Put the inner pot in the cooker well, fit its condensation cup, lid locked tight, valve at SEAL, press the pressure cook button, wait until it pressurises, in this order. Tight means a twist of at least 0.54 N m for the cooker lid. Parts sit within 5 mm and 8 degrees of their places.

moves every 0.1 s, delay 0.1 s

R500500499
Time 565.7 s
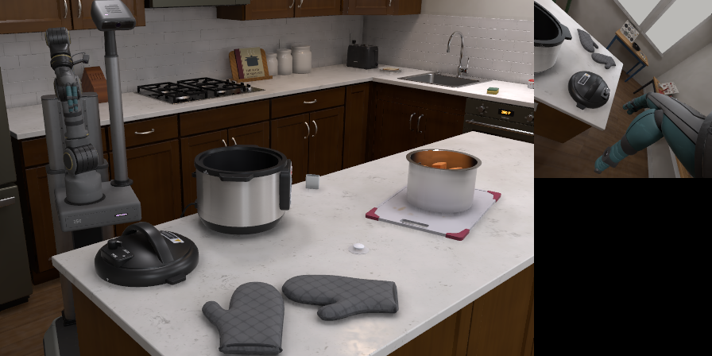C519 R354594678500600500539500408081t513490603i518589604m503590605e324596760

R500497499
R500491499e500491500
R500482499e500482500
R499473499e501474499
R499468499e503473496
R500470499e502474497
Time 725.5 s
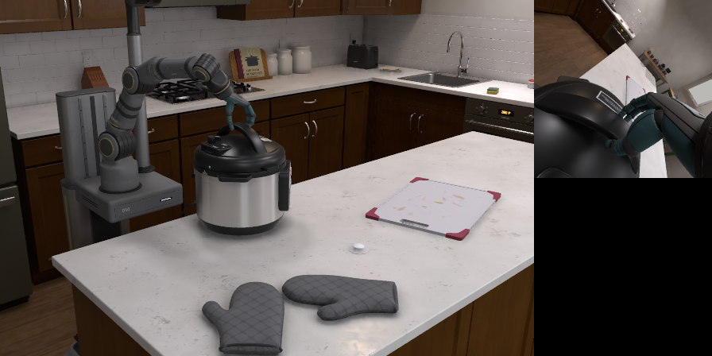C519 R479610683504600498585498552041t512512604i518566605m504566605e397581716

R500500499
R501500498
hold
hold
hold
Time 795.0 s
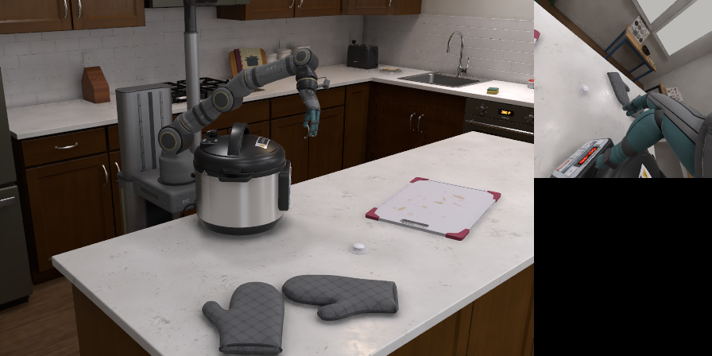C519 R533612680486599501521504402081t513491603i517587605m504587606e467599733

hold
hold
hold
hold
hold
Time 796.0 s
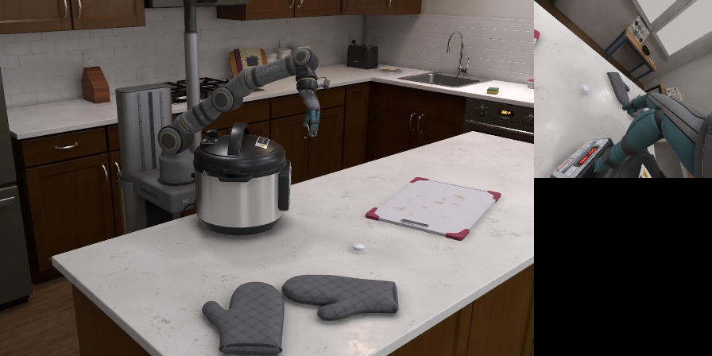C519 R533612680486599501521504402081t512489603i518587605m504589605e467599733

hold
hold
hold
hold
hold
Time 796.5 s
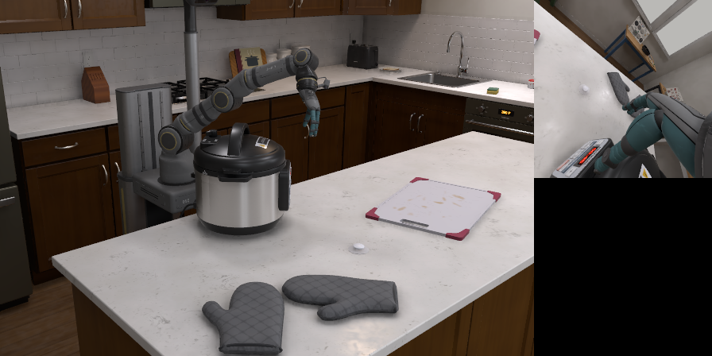C519 R533612680486599501521504402081t512489603i518587605m504589605e467599733

hold
hold
hold
hold
hold
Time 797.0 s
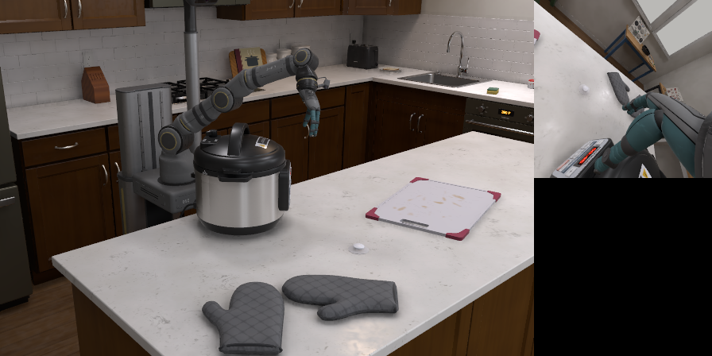C519 R533612680486599501521504402081t512489603i518587605m504589605e467599733

hold
hold
hold
hold
hold
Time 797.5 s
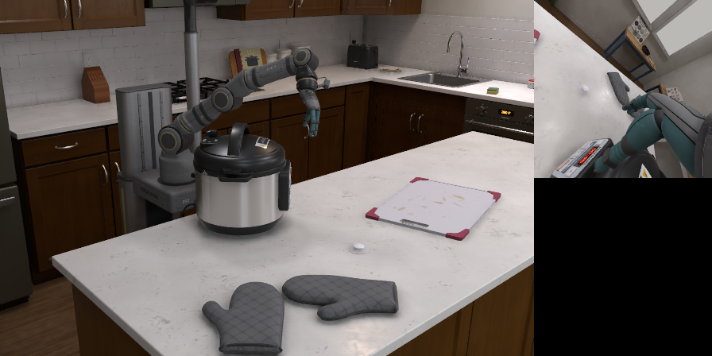C519 R533612680486599501521504402081t512489603i518587605m504589605e467599733

hold
hold
hold
hold
hold
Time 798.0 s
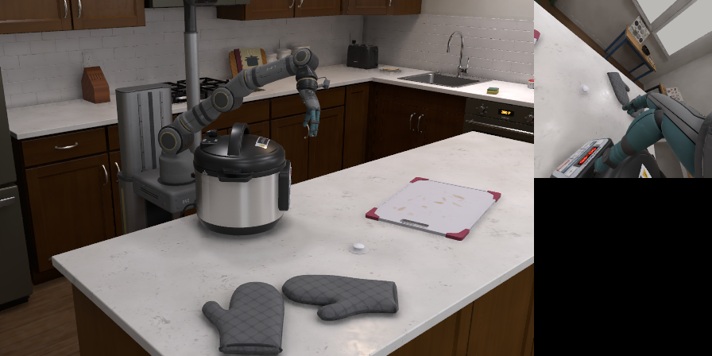C519 R533612680486599501521504402081t512489603i518587605m504589605e467599733

hold
hold
hold
hold
hold
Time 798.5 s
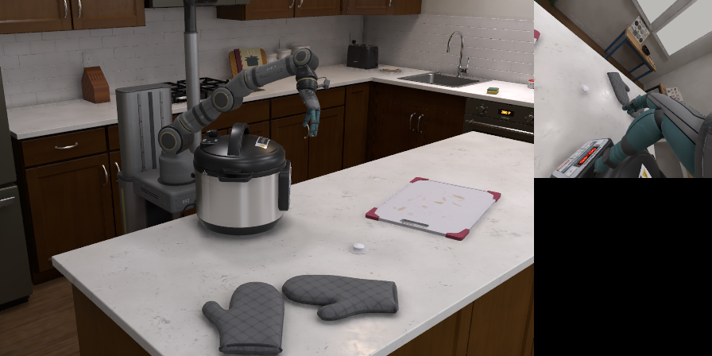C519 R533612680486599501521504402081t512489603i518587605m504589605e467599733

hold
hold
hold
hold
hold
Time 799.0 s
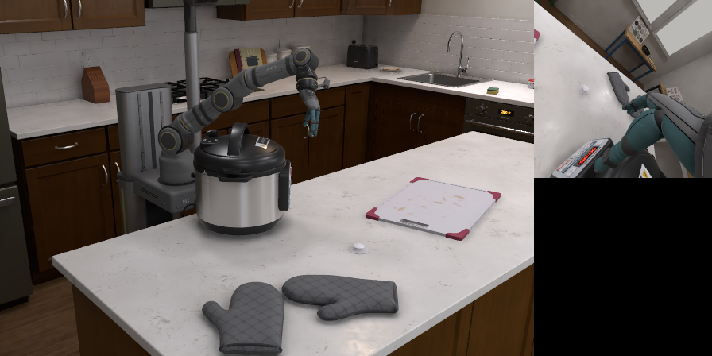C519 R533612680486599501521504402081t512489603i518587605m504589605e467599733

hold
hold
hold
hold
hold
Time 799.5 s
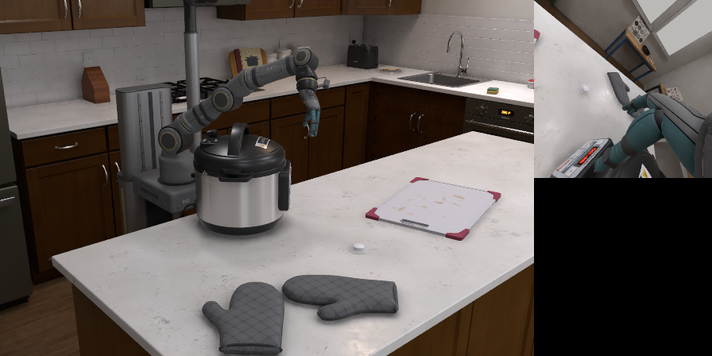C519 R533612680486599501521504402081t512489603i518587605m504589605e467599733

hold
hold
hold
hold
hold
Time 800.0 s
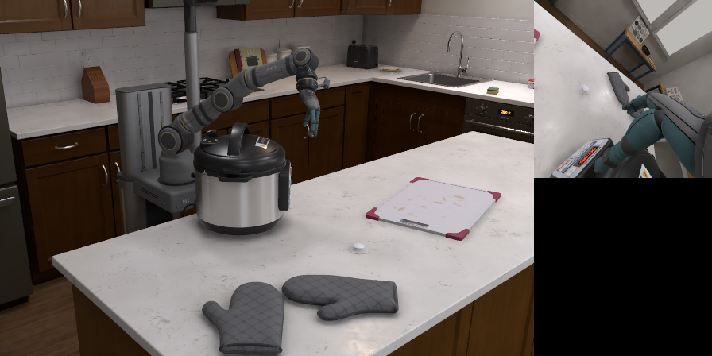C519 R533612680486599501521504402081t512489603i518587605m504589605e467599733

hold
hold
hold
hold
hold
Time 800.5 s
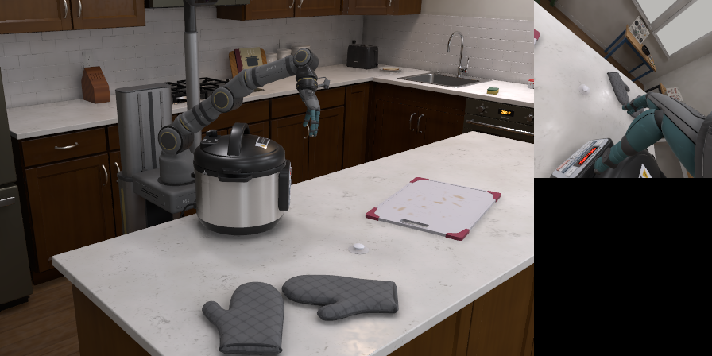C519 R533612680486599501521504402081t512489603i518587605m504589605e467599733

hold
hold
hold
hold
hold
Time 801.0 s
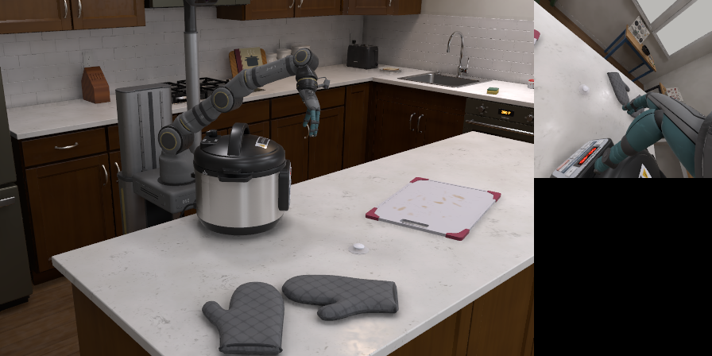C519 R533612680486599501521504402081t512489603i518587605m504589605e467599733

hold
hold
hold
hold
hold
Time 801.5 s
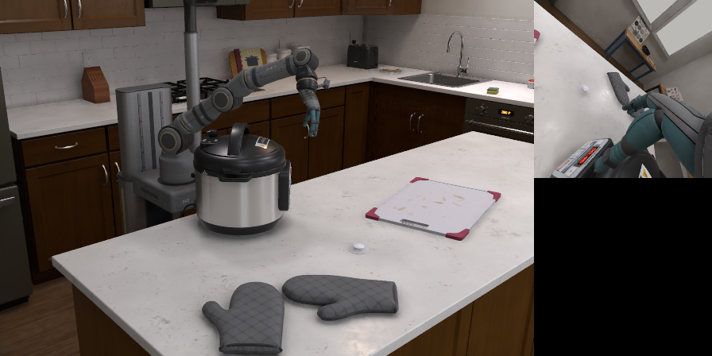C519 R533612680486599501521504402081t512489603i518587605m504589605e467599733

hold
hold
hold
hold
hold
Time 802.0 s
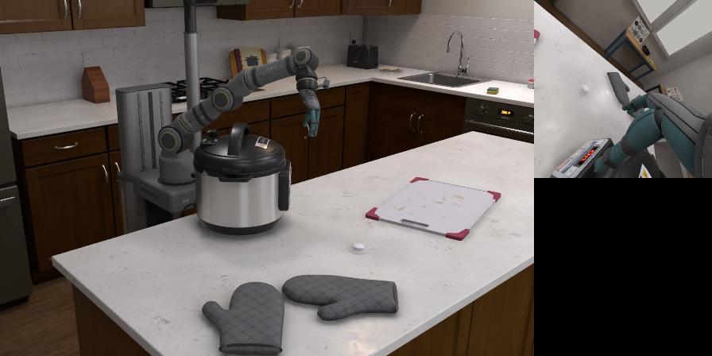C519 R533612680486599501521504402081t512489603i518587605m504589605e467599733

hold
hold
hold
hold
hold
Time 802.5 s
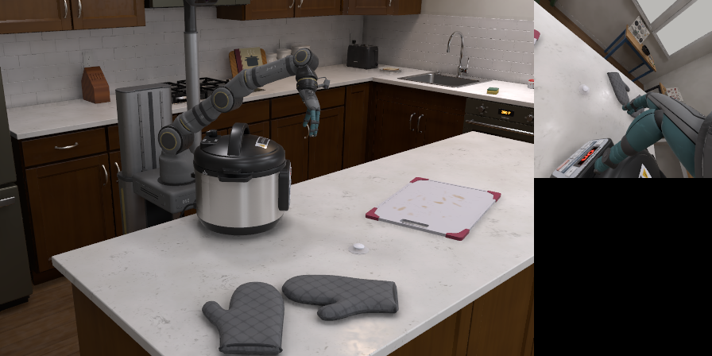C519 R533612680486599501521504402081t512489603i518587605m504589605e467599733

hold
hold
hold
hold
hold
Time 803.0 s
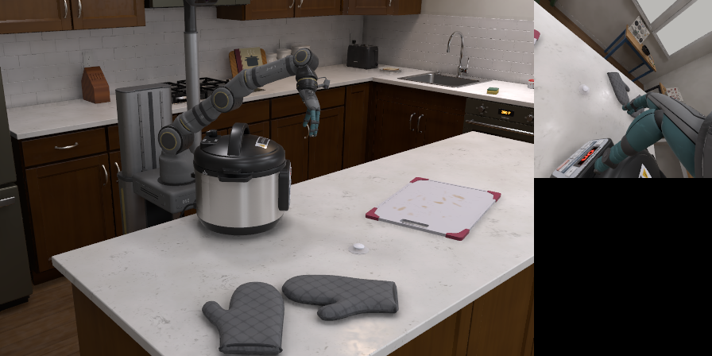C519 R533612680486599501521504402081t512489603i518587605m504589605e467599733

hold
hold
hold
hold
hold
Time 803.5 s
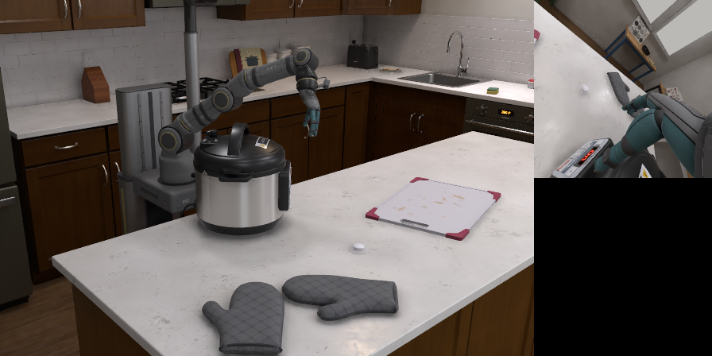C519 R533612680486599501521504402081t512489603i518587605m504589605e467599733

hold
hold
hold
hold
hold
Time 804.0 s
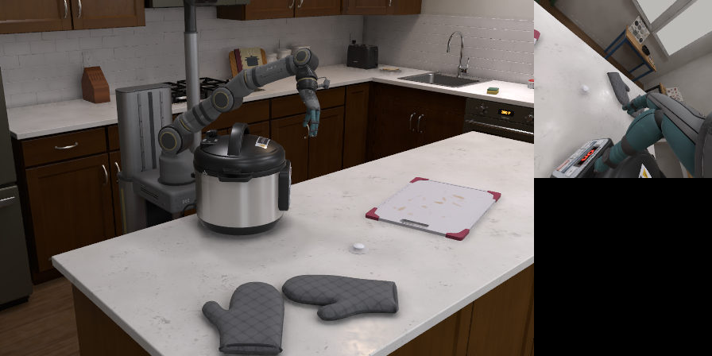C519 R533612680486599501521504402081t512489603i518587605m504589605e467599733

hold
hold
hold
hold
hold
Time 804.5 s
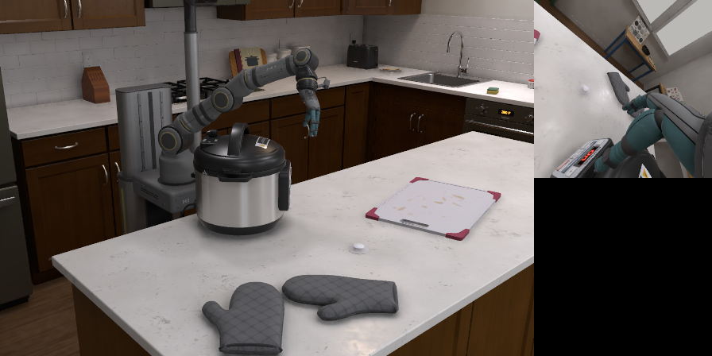C519 R533612680486599501521504402081t512489603i518587605m504589605e467599733

hold
hold
hold
hold
hold
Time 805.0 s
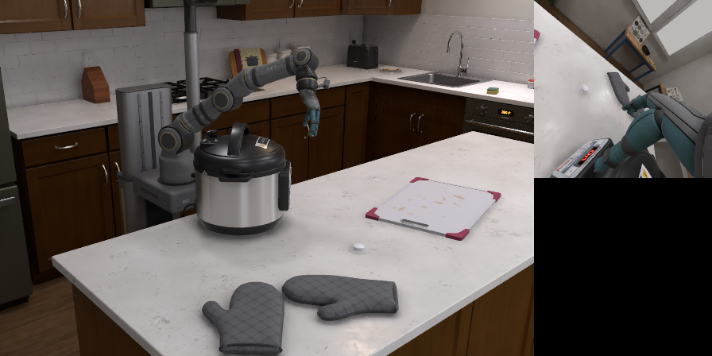C519 R533612680486599501521504402081t512489603i518587605m504589605e467599733

hold
hold
hold
hold
hold
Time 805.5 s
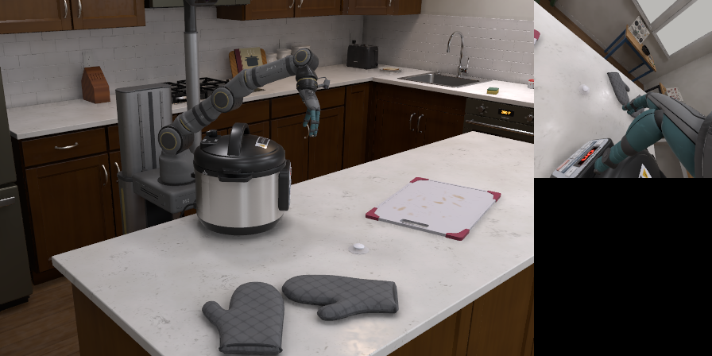C519 R533612680486599501521504402081t512489603i518587605m504589605e467599733

hold
hold
hold
hold
hold
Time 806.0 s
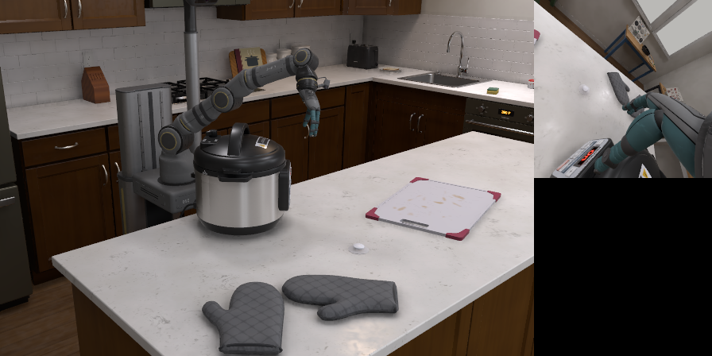C519 R533612680486599501521504402081t512489603i518587605m504589605e467599733

hold
hold
hold
hold
hold
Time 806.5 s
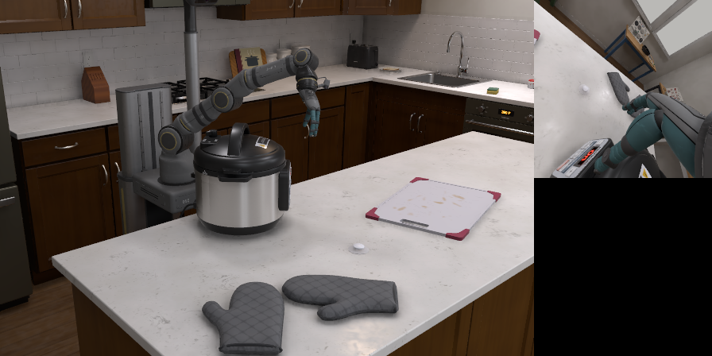C519 R533612680486599501521504402081t512489603i518587605m504589605e467599733

hold
hold
hold
hold
hold
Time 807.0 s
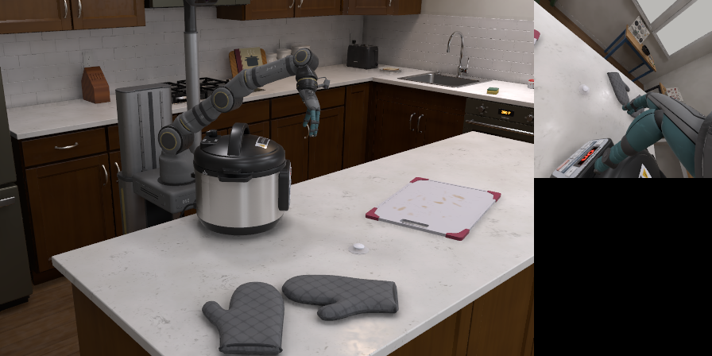C519 R533612680486599501521504402081t512489603i518587605m504589605e467599733

hold
hold
hold
hold
hold
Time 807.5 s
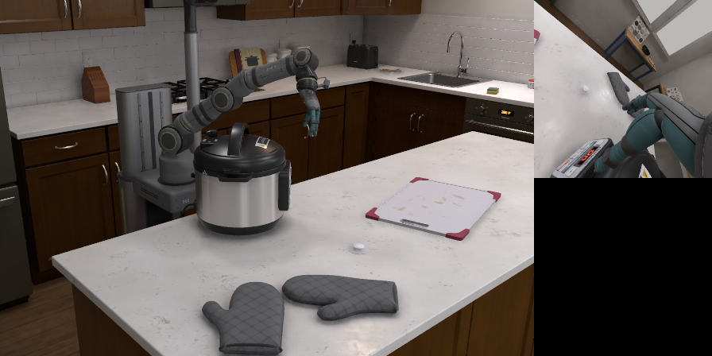C519 R533612680486599501521504402081t512489603i518587605m504589605e467599733

hold
hold
hold
hold
hold
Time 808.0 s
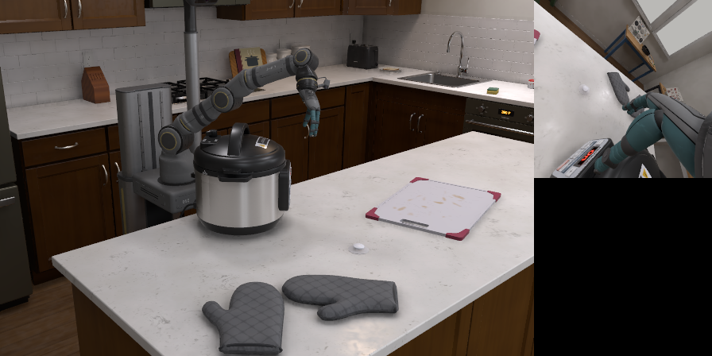C519 R533612680486599501521504402081t512489603i518587605m504589605e467599733

hold
hold
hold
hold
hold
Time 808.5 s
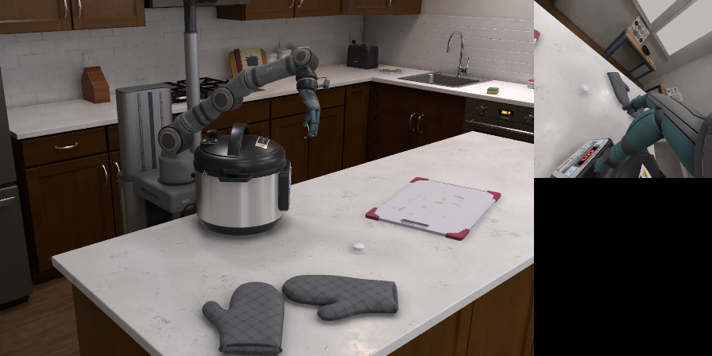C519 R533612680486599501521504402081t512489603i518587605m504589605e467599733

hold
hold
hold
hold
hold
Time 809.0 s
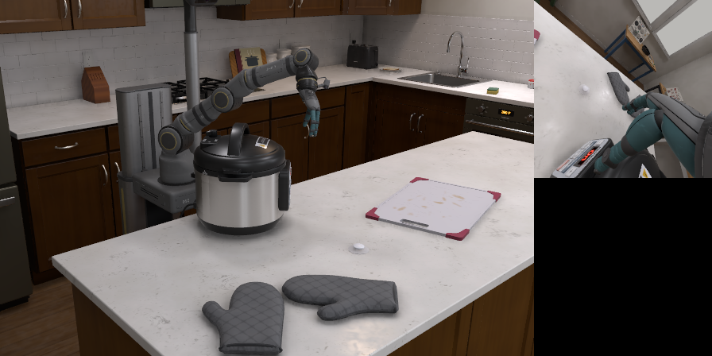C519 R533612680486599501521504402081t512489603i518587605m504589605e467599733

hold
hold
hold
hold
hold
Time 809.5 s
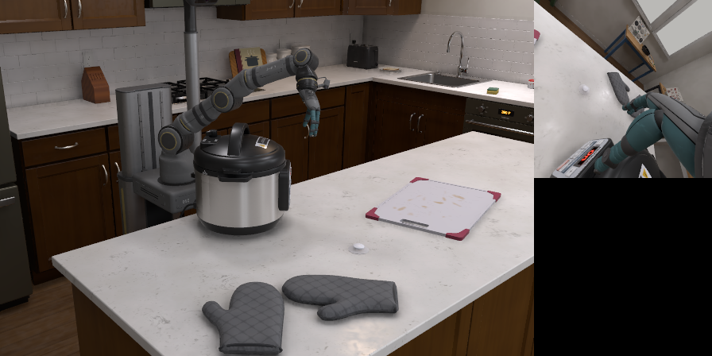C519 R533612680486599501521504402081t512489603i518587605m504589605e467599733

hold
hold
hold
hold
hold
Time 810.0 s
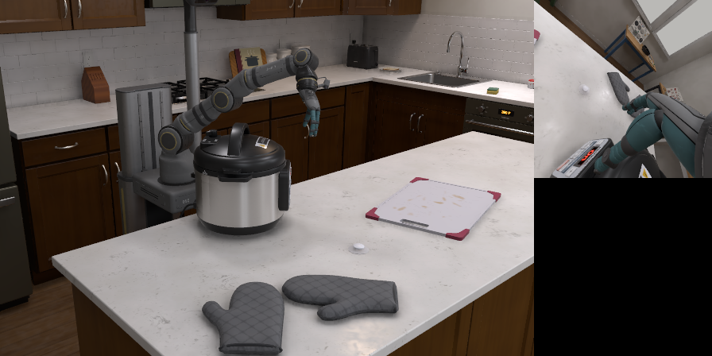C519 R533612680486599501521504402081t512489603i518587605m504589605e467599733

hold
hold
hold
hold
hold
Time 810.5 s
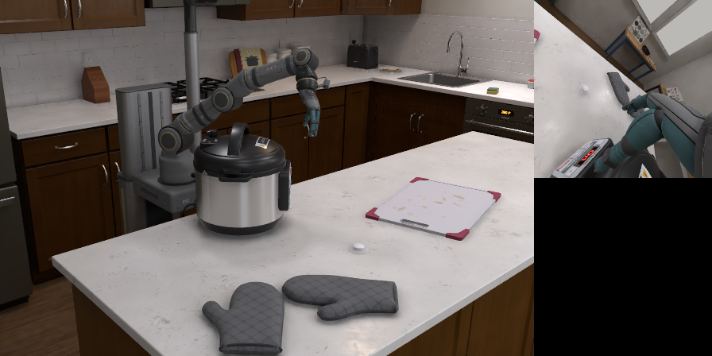C519 R533612680486599501521504402081t512489603i518587605m504589605e467599733

hold
hold
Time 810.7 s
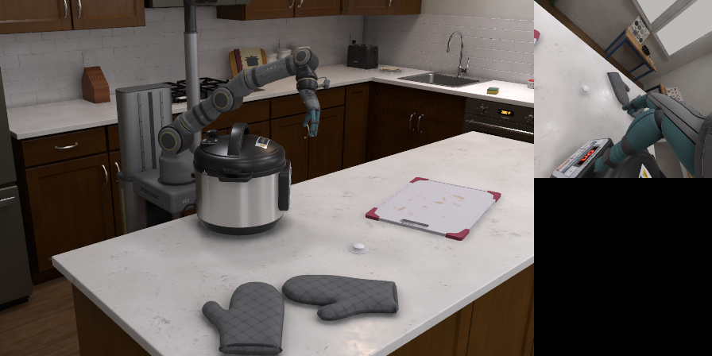C519 R533612680486599501521504402081t512489603i518587605m504589605e467599733

hold
hold
hold
hold
hold
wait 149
done
